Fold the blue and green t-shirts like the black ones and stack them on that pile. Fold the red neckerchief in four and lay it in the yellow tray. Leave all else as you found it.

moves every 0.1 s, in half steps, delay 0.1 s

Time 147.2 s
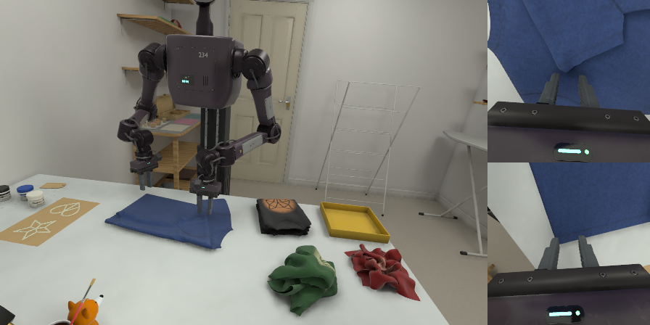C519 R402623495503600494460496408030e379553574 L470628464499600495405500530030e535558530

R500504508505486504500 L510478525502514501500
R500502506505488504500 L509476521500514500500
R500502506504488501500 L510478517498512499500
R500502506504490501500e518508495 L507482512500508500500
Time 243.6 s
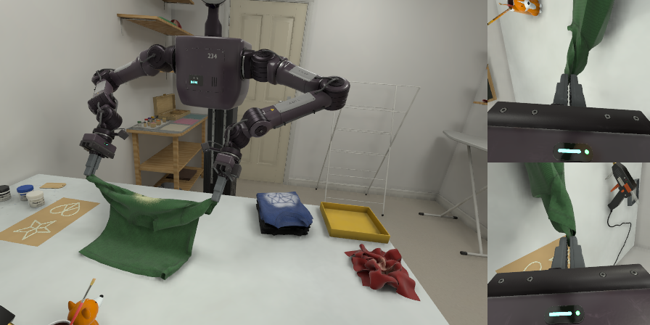C519 R376590446491578438477438425004e342518555 L484590416476577442517563576003e576508467

R513534551504500499500 L515534552505500497500e506502508
R513534549506500500500 L515534552505500497500e503502505
R513532549508500500500 L514534547507500498500
R513532549508500500500 L514532547507500496500
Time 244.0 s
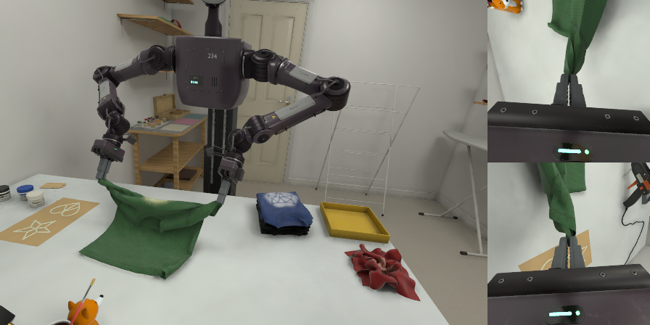C519 R378597455491580441477440423004e341515558 L487597425477580445519560578003e577509469

R513530545506500500500 L514530547505500495500
R513530545506500500500 L513528545505500497500
R513528543506502500500 L513526543505500497500
R512526541 L511526542505500497500
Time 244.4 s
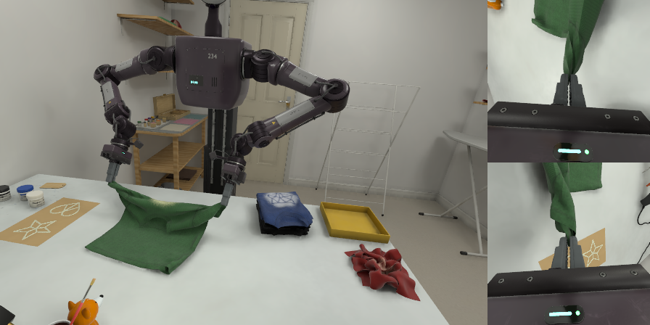C519 R381604466491583446476445420004e341514561 L490604436479583449520555581003e578511471

R510524538504500499500 L510524538505500497500
R509522536506500500500 L511524536
R509520534 L510520532502500499500
R510518532504500501500 L510520532505500497500
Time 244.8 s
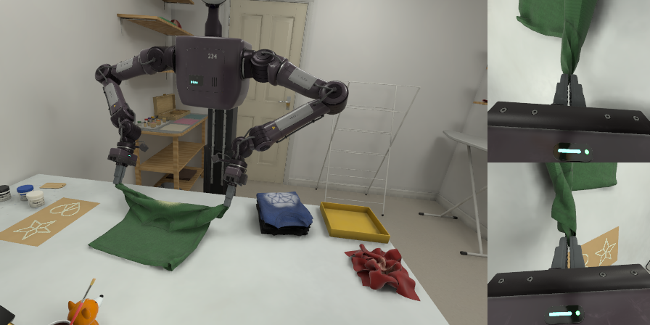C519 R383609473491585448476448418004e342513562 L492609443480585451521552583003e578512472

R509516529 L509516529
R506514524502500501500 L508514525502500499500
R504508516 L504508516
R502502507502500501500
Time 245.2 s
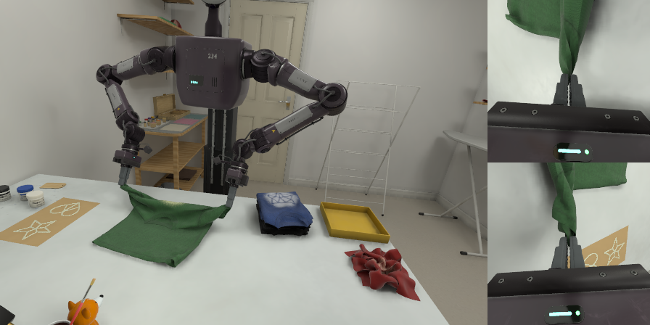C519 R385613479491586450476450417004e342514563 L493613449482587453522550584003e578514473

hold
hold
hold
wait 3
R504508509 L506510510
